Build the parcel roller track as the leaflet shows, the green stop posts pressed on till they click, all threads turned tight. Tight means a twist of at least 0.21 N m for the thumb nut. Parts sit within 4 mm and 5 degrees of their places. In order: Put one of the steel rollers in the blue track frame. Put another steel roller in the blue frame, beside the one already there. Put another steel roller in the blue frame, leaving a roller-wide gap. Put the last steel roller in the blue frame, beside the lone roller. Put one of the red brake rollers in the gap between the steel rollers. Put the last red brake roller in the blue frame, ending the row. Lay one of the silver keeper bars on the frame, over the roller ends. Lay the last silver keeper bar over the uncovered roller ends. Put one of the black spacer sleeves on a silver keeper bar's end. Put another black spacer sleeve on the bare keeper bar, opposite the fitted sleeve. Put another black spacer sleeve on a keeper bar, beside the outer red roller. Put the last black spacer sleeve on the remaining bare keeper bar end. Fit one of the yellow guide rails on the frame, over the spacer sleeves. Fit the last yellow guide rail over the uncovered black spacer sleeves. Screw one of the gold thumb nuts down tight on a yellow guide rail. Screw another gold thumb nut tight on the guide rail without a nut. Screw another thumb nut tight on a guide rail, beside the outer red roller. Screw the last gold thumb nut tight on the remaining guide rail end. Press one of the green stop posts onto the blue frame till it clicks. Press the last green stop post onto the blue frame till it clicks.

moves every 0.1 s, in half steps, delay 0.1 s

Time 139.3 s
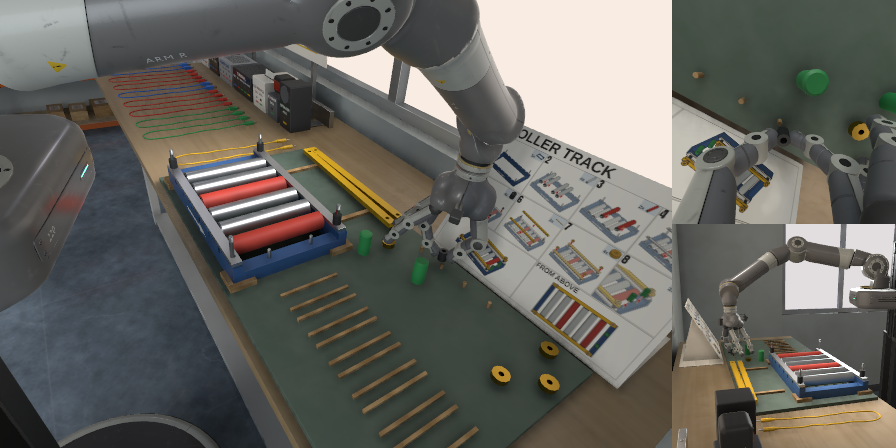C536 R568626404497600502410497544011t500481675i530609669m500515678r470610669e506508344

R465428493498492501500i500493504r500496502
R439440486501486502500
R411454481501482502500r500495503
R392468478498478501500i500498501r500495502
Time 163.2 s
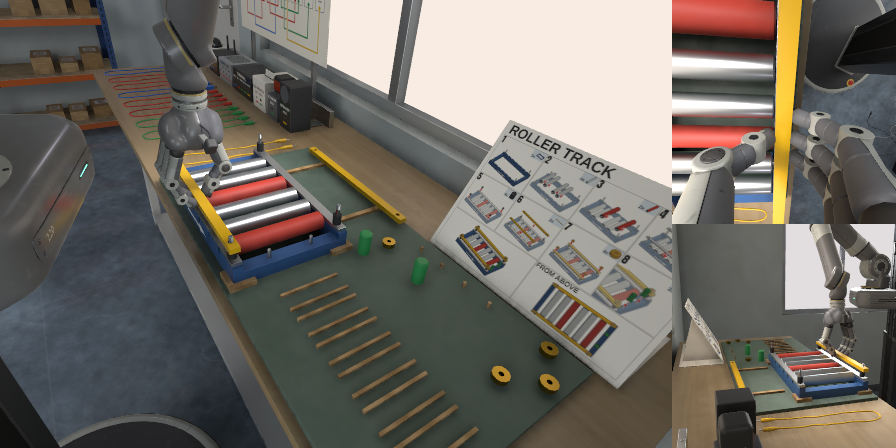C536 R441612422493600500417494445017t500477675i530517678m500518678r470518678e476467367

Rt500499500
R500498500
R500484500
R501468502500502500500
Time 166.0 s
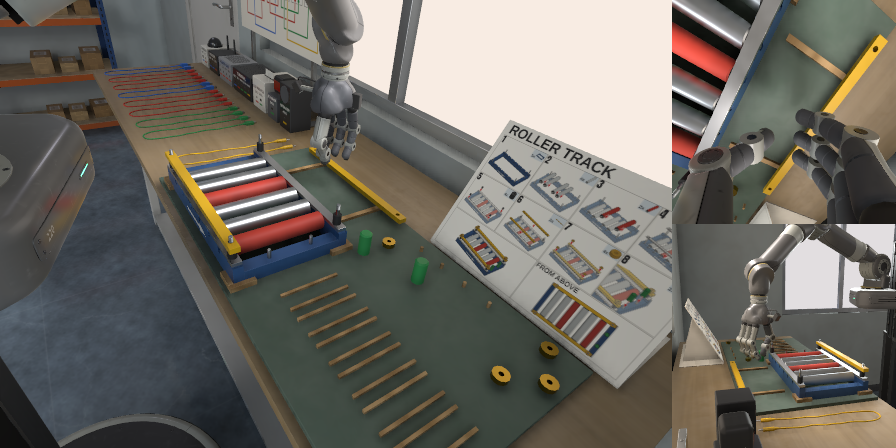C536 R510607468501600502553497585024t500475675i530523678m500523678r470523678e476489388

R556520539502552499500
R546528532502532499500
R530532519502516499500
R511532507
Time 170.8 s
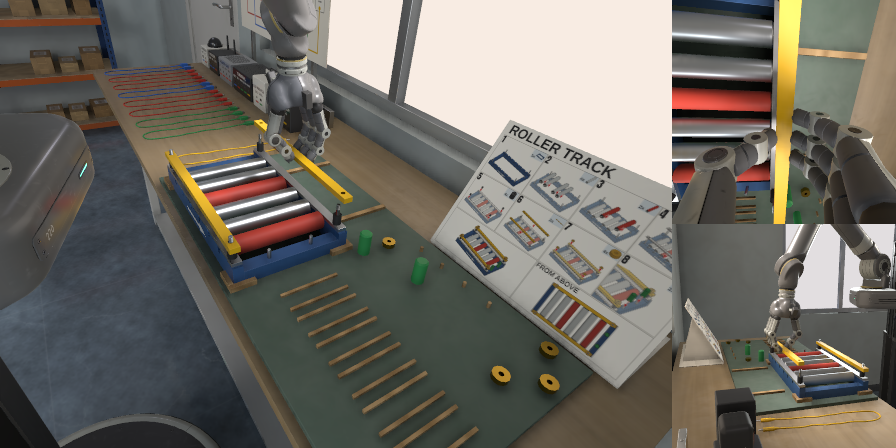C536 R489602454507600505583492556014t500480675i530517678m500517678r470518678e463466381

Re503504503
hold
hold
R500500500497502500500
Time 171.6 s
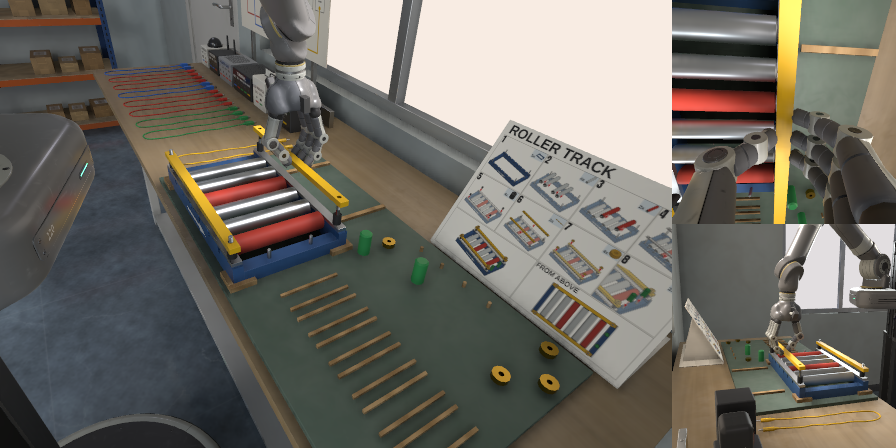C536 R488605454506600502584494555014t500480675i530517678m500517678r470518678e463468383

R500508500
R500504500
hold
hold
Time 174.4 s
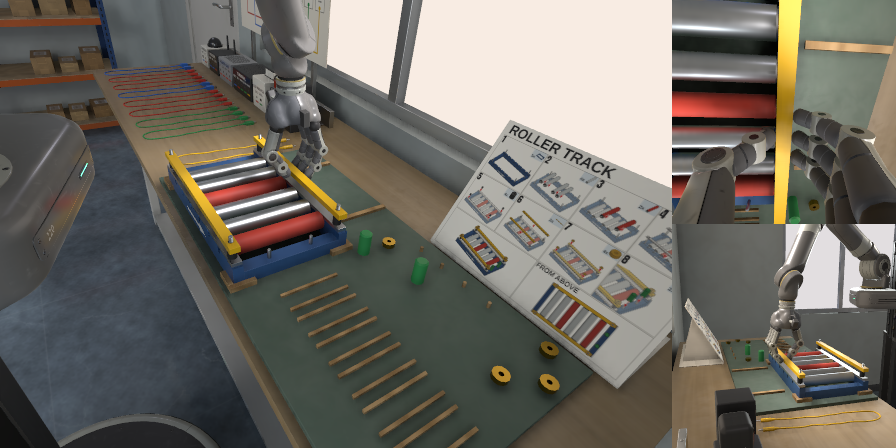C536 R488612454505600502584495554020t500477676i530520679m500520678r470521678e464472385

R500484500i500502500
R502470499
R505464496498498501500
R506466492498498504500
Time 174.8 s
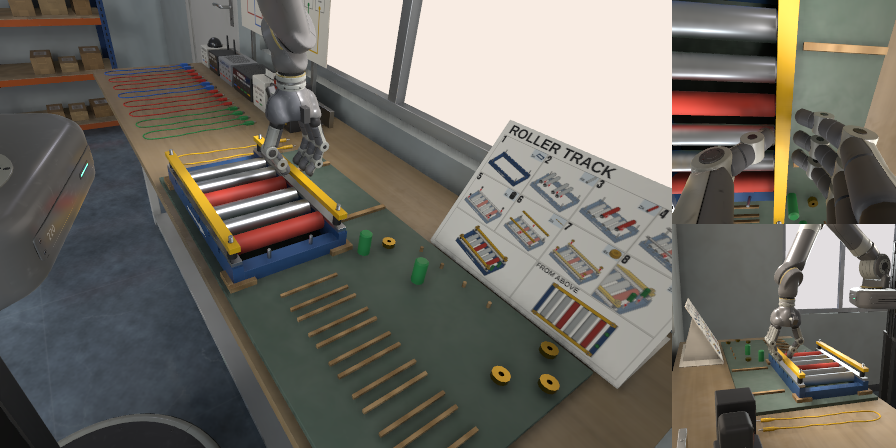C536 R488609454505600502584494555024t500475676i530523679m500522678r470522678e464470384

R515470487498500504500
R522472479m500501500
R531478471498500504500
R536484465497500505500
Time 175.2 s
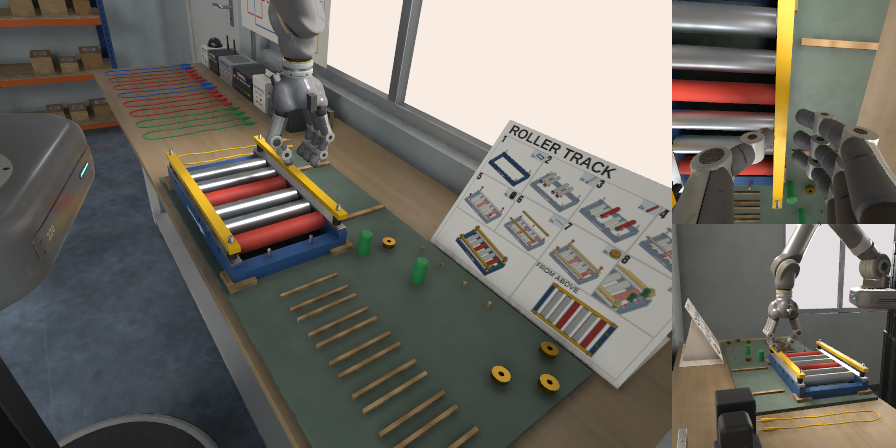C536 R491602451503600501583497555024t500475676i530523679m500522678r470523678e465467380

R537488466
R528492474500500503500
R514496486
hold
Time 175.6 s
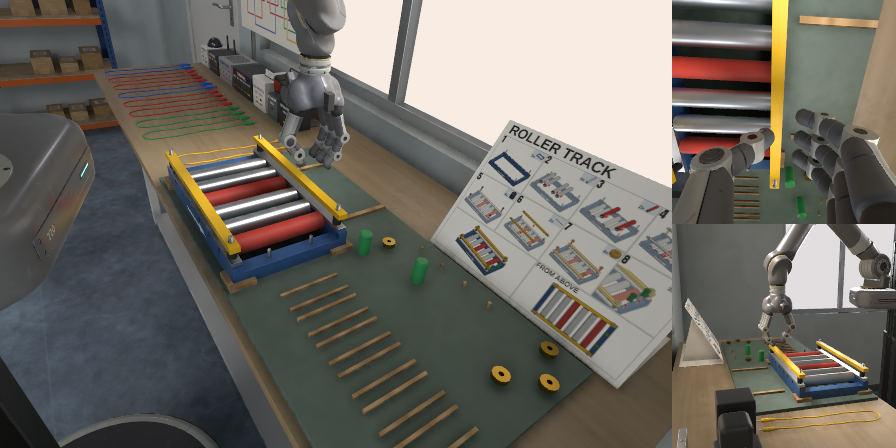C536 R499599444500600500583500555025t500475676i530523679m500523678r470523678e468466374

hold
hold
Rt500499500r500501500
Rt500490504i500515503m500509503r500515504
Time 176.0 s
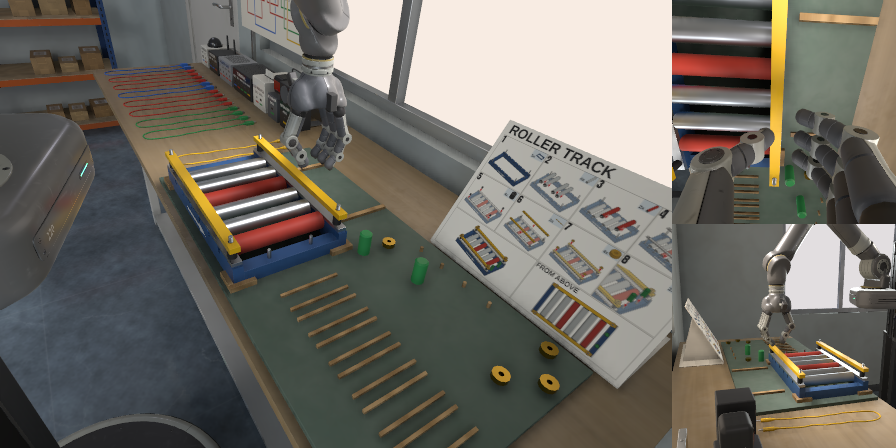C536 R499599443500600500583500555025t500475676i530523679m500523678r470523678e469466374

Rt500468507i500543505m500531506r500543505
Rt500447504i500571495m500553503r500571495
Rt500444497i500574483m500553497r500574483
Rt500462494i500550481m500538494r500551481
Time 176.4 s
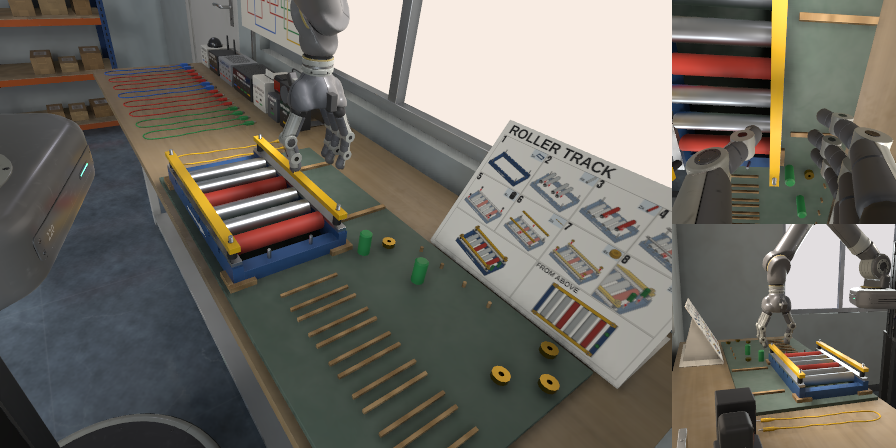C536 R499599443500600500583500555081t500448683i530565684m500553685r470564684e469466374

Rt500479494m500518495r500524487
Rt500488495i500515489r500515489
Ri500512490m500502499r500512490
R500498500t500501498m500497499
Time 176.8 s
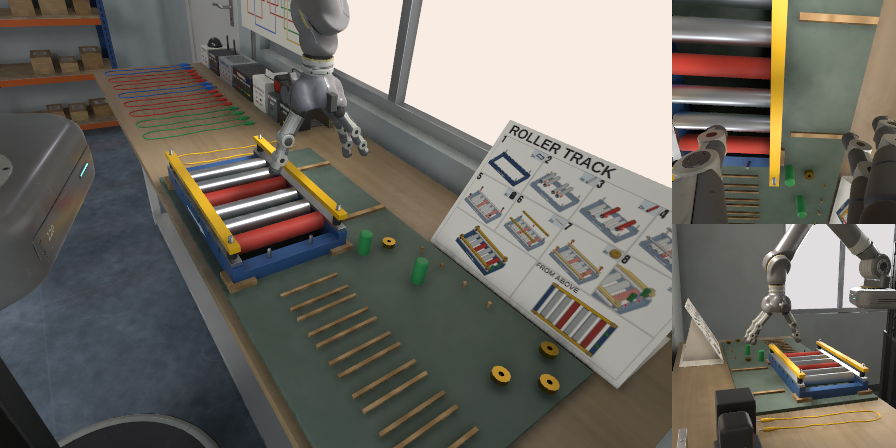C536 R499599443500600500583500555152t500412678i530614666m500589679r470614666e469466374

R503488497t500511500m500489500
R508482494500496500500t500512500m500489500
R524488482500490500500t500511500m500489500
R542500472500484500500t500508499m500490499e527508477
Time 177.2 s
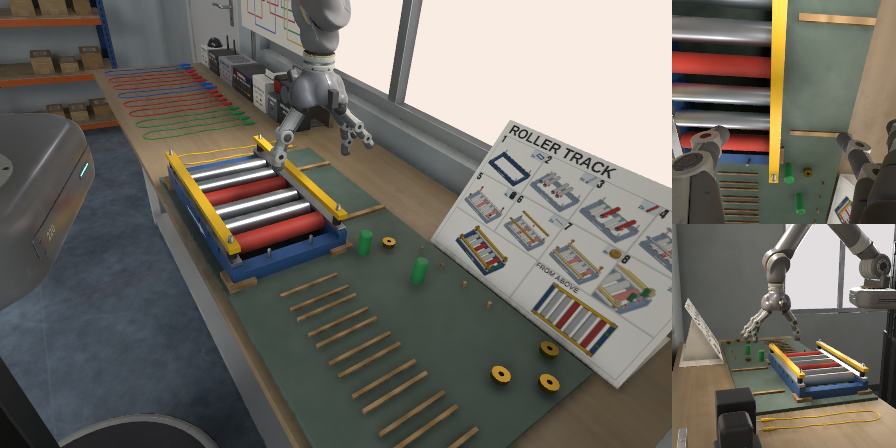C536 R500597443500600500583500556139t500417677i530624657m500580679r470624657e469465373

R554512467500478500500t500507499m500490499
R557518465500474500500t500506500m500489500
R555520463500474500500t500507500m500488500
R555520463500474500500t500507500m500488500
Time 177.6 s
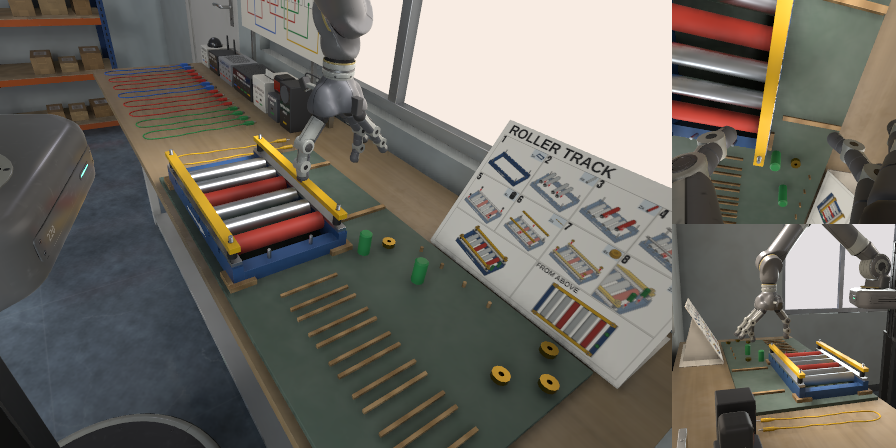C536 R511599436500600500572500569118t500426676i530624657m500567678r470625657e475467368

R555522463500474500500t500508500m500488500
R557522465500474500500t500509500m500488500
R554522465500474500500t500509500m500488500
R554522465500474500500t500509500m500488500
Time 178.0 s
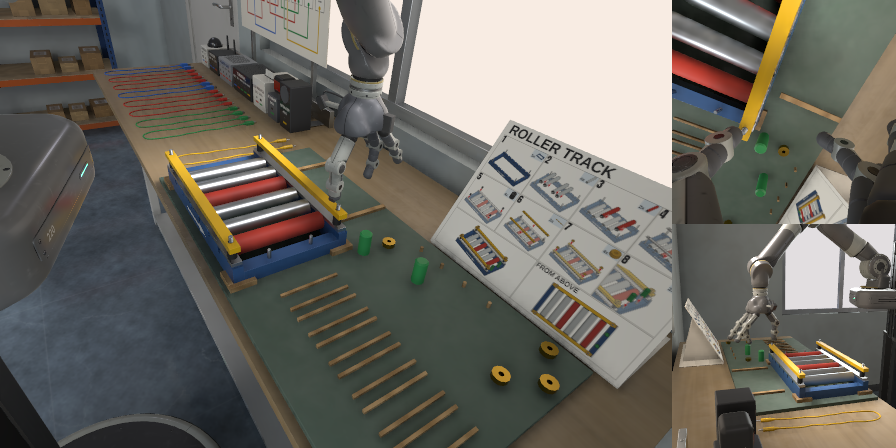C536 R523603428499600500557500582095t500434676i530624657m500552678r470625657e483472363

R554524465499474498500t500509500m500488500
R554524465500474497500t500510500m500488500
R551526467502476499500t500509500m500488500
R548526470500480500500t500511500m500495500
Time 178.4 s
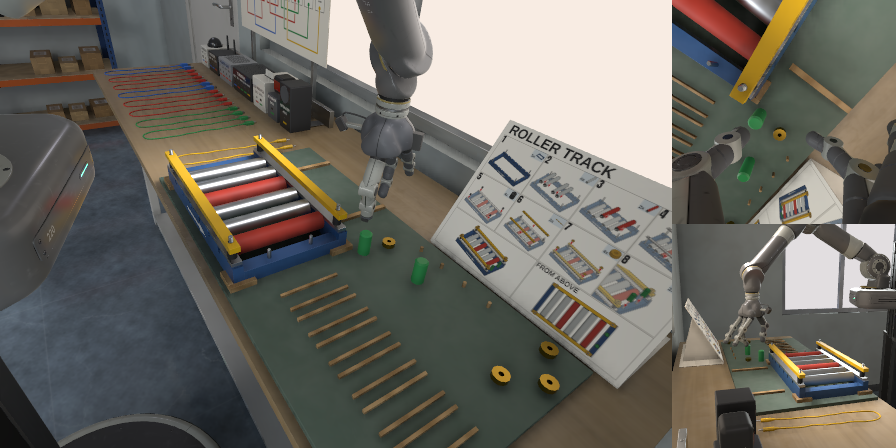C536 R535609420500600500538500592070t500444676i530624657m500538678r470625657e489478358

R533526477500488500500t500511500m500496500
R515524490502494499500t500512500m500498500
R506514498t500512500
Rt500508500
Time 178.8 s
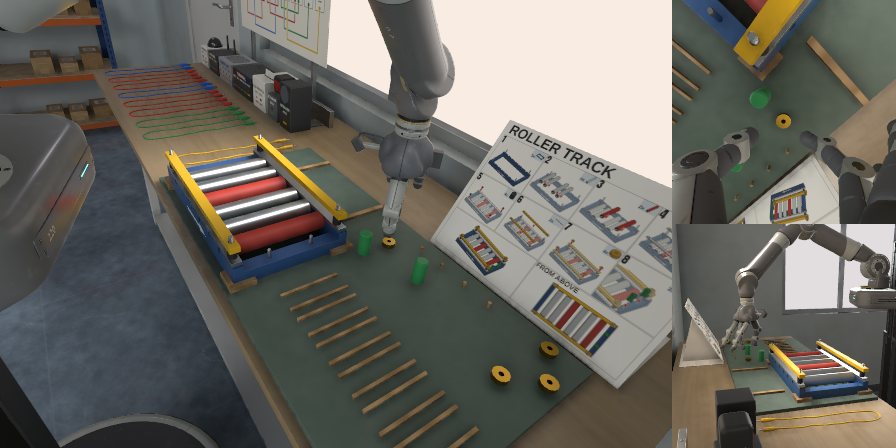C536 R542614415500600500528500596051t500457676i530624657m500531678r470625657e494483355

Rt500505499i500498502m500490498r500498502
Rt500504500i500501500m500499500r500501500
R499502498t500505499i500500501m500495499r500499501
R500520500t500504500i500501500m500504501r500501500
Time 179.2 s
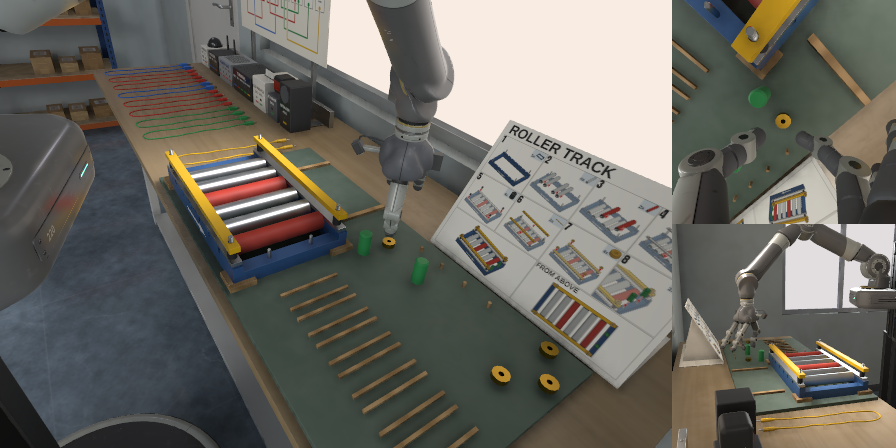C536 R543615415500600500528500596038t500464676i530624657m500526677r470624657e494484355

R500540500
R500548500
R499546498m500502500
R500536500499500498500
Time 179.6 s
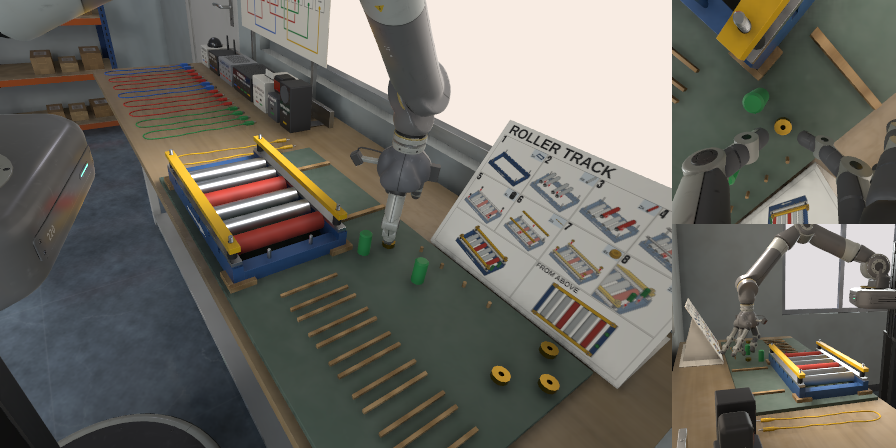C536 R543622415500600500528500596037t500468676i530624657m500528678r470624657e496488357

R500526500
R498512501500500500500
hold
hold
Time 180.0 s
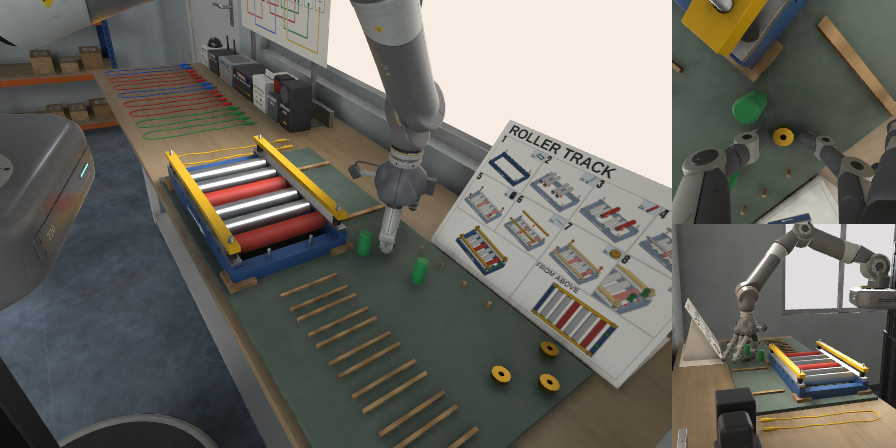C536 R542628415500600499528501596037t500468676i530625657m500529678r470624658e497492359

R500500500
Rt500504500m500496500
R502502499t500505500m500495500
R502502499t500505500
Rt500505500m500495500
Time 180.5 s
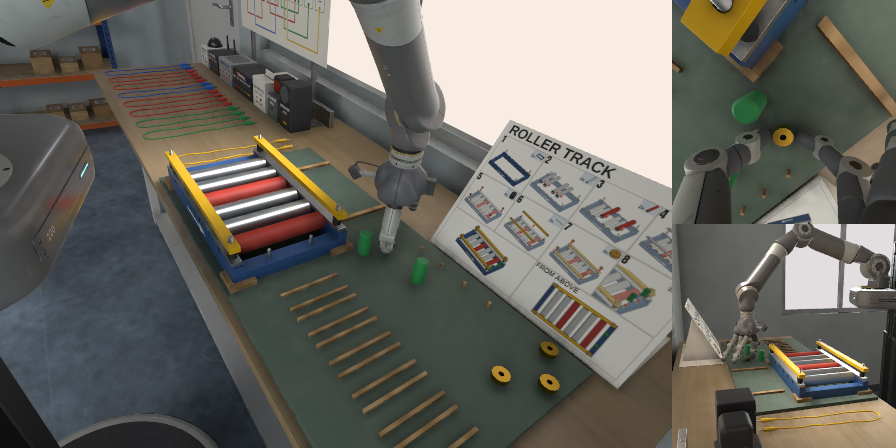C536 R543628415500600500528500596032t500471676i530625657m500526678r470624658e497492359

Rt500505500m500495500
Rt500505500m500495500
Rt500502499m500497499
Rt500507498i500495504m500489496r500498502
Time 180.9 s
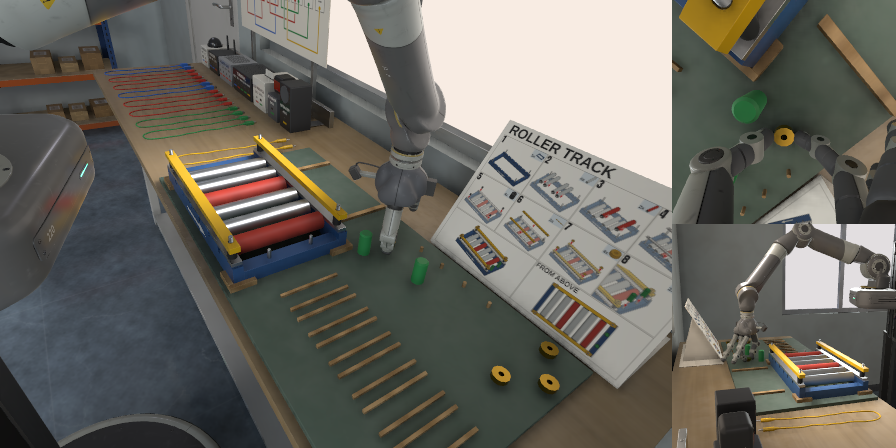C536 R543629415500600500528500596025t500475676i530625657m500523678r470624658e497492359

Rt500511496i500493506m500481493r500494505
Rt500513495i500492506m500480492r500491508
R500500500t500514495i500492506m500480492r500491507
R500498500i500492506r500492506
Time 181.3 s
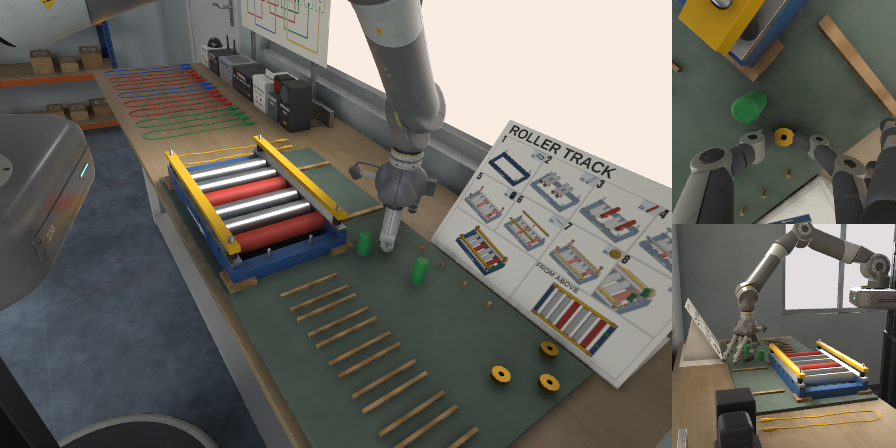C536 R543629415500600500528500596022t500476676i530618662m500521678r470619662e497492359

R500484500i500492505r500494504
R498466501i500492505
R489452509500496500500i500492505
R476444521500488500500i500492505r500502498
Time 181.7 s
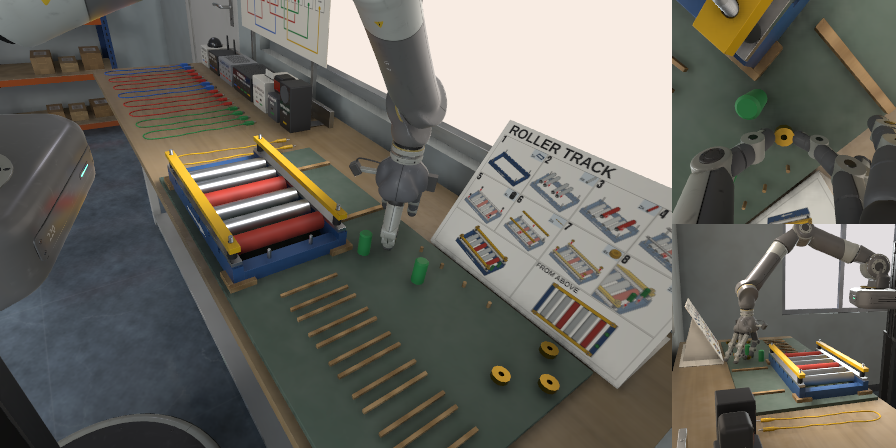C536 R543625415500600500528500596021t500476676i530608669m500521678r470606672e496490358

R455450543500466500500i500492505e481468503
R436458560500446500500i500492504
R429468568498434501500
R429476568498428501500
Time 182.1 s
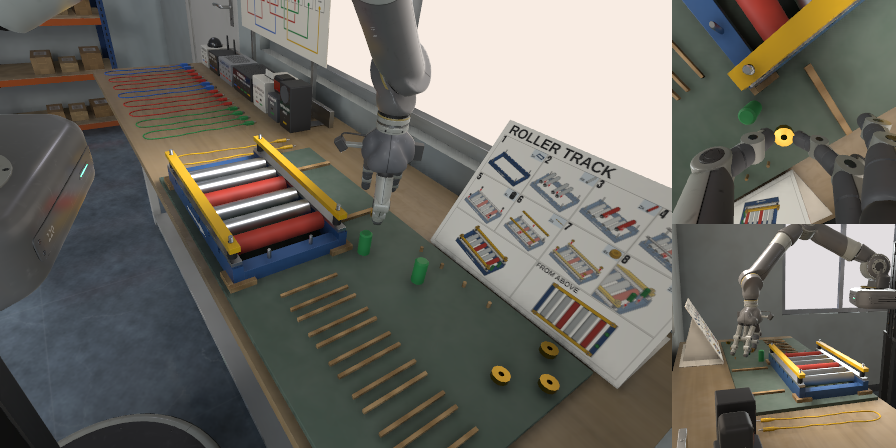C536 R533614424500600500504500600021t500476676i530599675m500521678r470602674e492483359

R428480569500428500500
R428480569500428500500
R428480569500428500500
R428480569500428500500
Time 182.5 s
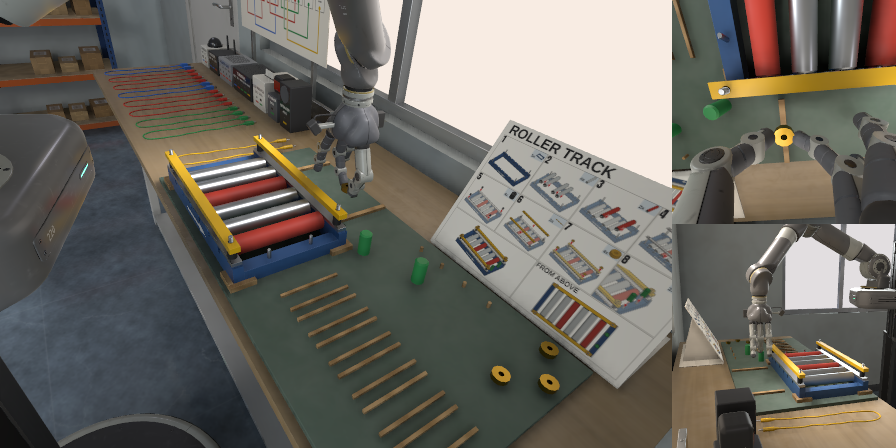C536 R517609439500600500450500587021t500476676i530596676m500521678r470602674e488481366

R429480568500428500500
R426480568500426503500
R426480568500426500500
R428480569500428500500
